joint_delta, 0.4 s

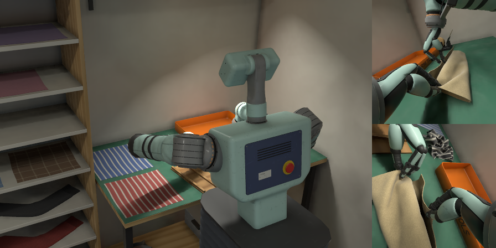R joints 38 45 -22 105 83 -105 46, 504 -241 40, -25 -12 -96, 87 41 -28, 0, tips 14 33 105, 19 41 105, 4 37 105. L joints 77 28 -84 87 64 -21 54, 475 -132 31, -22 -47 -86, -70 69 -20, 0, tips 12 -34 105, 18 -41 105, 4 -39 106. Torso joints 197. Base. Camera -899 811 1013, 78 -44 -44, -49 -87 2

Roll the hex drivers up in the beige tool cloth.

R431508550580424579491500t502527487i496482490m500492495 L500500500500501500500500t504471485i497519490m500510494
